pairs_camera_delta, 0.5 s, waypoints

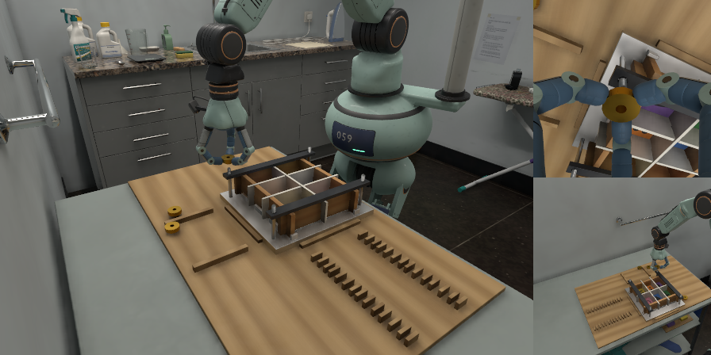R -86 -34 781, 1 89 46, 89 -21 39, 24, tips 0 -21 132, 16 9 132, -17 10 132. Base. Camera 446, -1 -89 -46

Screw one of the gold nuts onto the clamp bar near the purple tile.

position x=+0 y=+13 z=+9 rotation rx=+0.0 ry=+0.1 rz=+0.0 grip=-14 thumb thumb_x=+0 thumb_y=+5 thumb_z=-3 index index_x=-8 index_y=-4 index_z=-4 middle middle_x=+8 middle_y=-5 middle_z=-5 | base forward=+0 left=+0 turn_left=+0.0
